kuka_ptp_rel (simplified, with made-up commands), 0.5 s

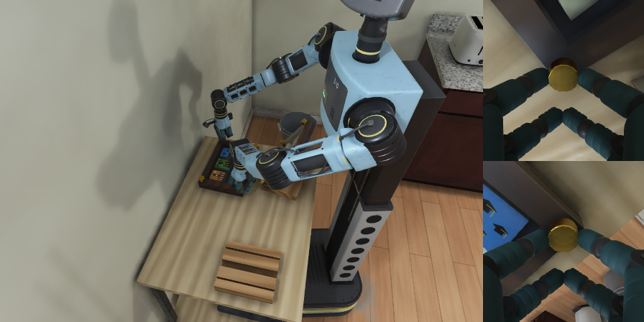R joints 27 38 -40 61 48 -73 72, 463 -381 62, -5 -3 -100, 45 -89 0, 19, tips 18 -18 131, 19 18 131, -19 7 127, -19 -7 127. L joints 56 -8 -108 54 -112 64 -70, 380 -63 62, -3 4 -100, -80 -60 0, 19, tips 19 17 131, 19 -18 131, -19 -7 127, -19 6 127. Torso joints 889. Base. Camera 386 748 1089, 0 -68 -73, -100 2 -2

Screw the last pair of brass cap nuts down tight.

R: PTP_REL {A1 -3.12, A2 -4.79, A3 9.51, A4 0.07, A5 -4.98, A6 -1.36, A7 60.64}
R: GRIP(5.7)
R: SET_thumb({thumb_x 0.3, thumb_y -8.2, thumb_z 2.4})
R: SET_index({index_x 0.0, index_y 11.2, index_z 4.3})
R: SET_middle({middle_x 0.0, middle_y 2.0, middle_z 1.0})
R: SET_ring({ring_x 0.0, ring_y -2.0, ring_z 1.0})
L: PTP_REL {A1 2.62, A2 -2.55, A3 -5.09, A4 -3.19, A5 3.29, A6 -4.16, A7 -62.75}
L: GRIP(6.0)
L: SET_thumb({thumb_x 0.3, thumb_y 8.3, thumb_z 3.2})
L: SET_index({index_x 0.0, index_y -14.1, index_z 6.2})
L: SET_middle({middle_x 0.0, middle_y -4.8, middle_z 3.0})
L: SET_ring({ring_x 0.0, ring_y 3.8, ring_z 2.4})
